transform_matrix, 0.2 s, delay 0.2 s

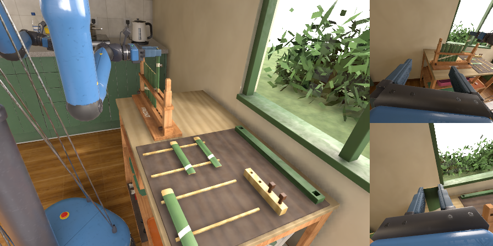R 503 -197 364, 77 -64 0, -64 -77 -5, 34. L 527 418 294, 54 -83 -14, -84 -55 0, 94. Base. Camera -319 -737 589, 78 35 -52, 45 -89 7
right matrix: -0.032 -0.635 0.772 0.503 -0.035 -0.771 -0.636 -0.197 0.999 -0.047 0.002 0.364; gripper: 0.034
left matrix: 0.079 -0.838 0.540 0.527 -0.119 -0.545 -0.830 0.418 0.990 0.002 -0.143 0.294; gripper: 0.094
base: 0.000 0.000 0.000

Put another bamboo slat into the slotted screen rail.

right matrix: -0.031 -0.635 0.772 0.505 -0.035 -0.771 -0.636 -0.195 0.999 -0.047 0.002 0.315; gripper: 0.024
